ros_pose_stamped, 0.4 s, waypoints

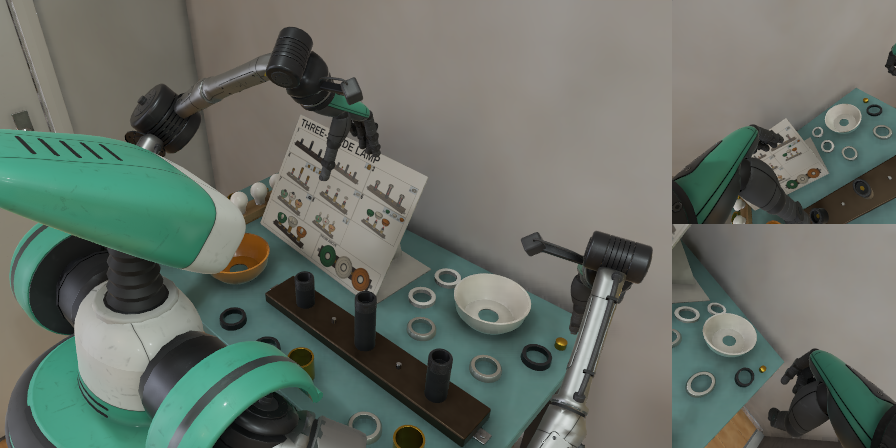R 589 -363 196, -1 0 -100, 95 31 -1, 23, tips 15 20 124, 15 72 125, 6 44 75, -10 40 66, -21 39 59. L 455 12 386, 0 0 -100, -100 0 0, 96, tips 15 12 123, 21 -106 124, 4 -106 125, -13 -107 122, -28 -104 102. Base. Camera -129 -551 823, 57 59 -57, 71 -70 -1
right_pose: {position: {x: 0.5888, y: -0.3631, z: 0.1965}, orientation: {x: -0.588, y: -0.809, z: 0.003, w: 0.005}}
right_gripper: {position: 0.0233}
right_thumb: {thumb_x: 0.0152, thumb_y: 0.0197, thumb_z: 0.1245}
right_index: {index_x: 0.0154, index_y: 0.0723, index_z: 0.1253}
right_middle: {middle_x: 0.0062, middle_y: 0.0436, middle_z: 0.0745}
right_ring: {ring_x: -0.0105, ring_y: 0.0402, ring_z: 0.0661}
right_little: {little_x: -0.0214, little_y: 0.0391, little_z: 0.0591}
left_pose: {position: {x: 0.4551, y: 0.0122, z: 0.3862}, orientation: {x: -0.708, y: 0.707, z: 0.001, w: 0.001}}
left_gripper: {position: 0.0960}
left_thumb: {thumb_x: 0.0150, thumb_y: 0.0120, thumb_z: 0.1231}
left_index: {index_x: 0.0211, index_y: -0.1056, index_z: 0.1242}
left_middle: {middle_x: 0.0039, middle_y: -0.1062, middle_z: 0.1253}
left_ring: {ring_x: -0.0126, ring_y: -0.1069, ring_z: 0.1215}
left_little: {little_x: -0.0282, little_y: -0.1044, little_z: 0.1022}
base: {forward: 0.0000, left: 0.0000, turn_left: 0.000}

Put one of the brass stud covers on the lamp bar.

right_pose: {position: {x: 0.6948, y: -0.3229, z: 0.0680}, orientation: {x: -0.507, y: -0.862, z: 0.002, w: 0.003}}
right_gripper: {position: 0.0225}
right_thumb: {thumb_x: 0.0151, thumb_y: 0.0208, thumb_z: 0.1244}
right_index: {index_x: 0.0152, index_y: 0.0729, index_z: 0.1253}
right_middle: {middle_x: 0.0061, middle_y: 0.0436, middle_z: 0.0749}
right_ring: {ring_x: -0.0095, ring_y: 0.0402, ring_z: 0.0661}
right_little: {little_x: -0.0214, little_y: 0.0391, little_z: 0.0601}
left_pose: {position: {x: 0.4552, y: 0.0124, z: 0.3859}, orientation: {x: -0.707, y: 0.707, z: 0.001, w: 0.000}}
base: {forward: -0.0001, left: 0.0000, turn_left: 0.000}
